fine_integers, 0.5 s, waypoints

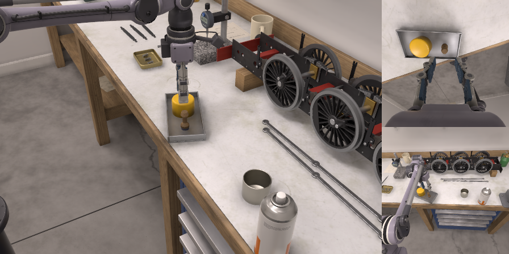R 548 47 128, -1 0 -100, -38 -93 0, 45. Camera 179 -702 654, 37 70 -61, 88 -47 -2
54815,4669,12771,-30808,6075,96,4538

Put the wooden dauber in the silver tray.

49627,4211,18877,-30872,5923,60,4538
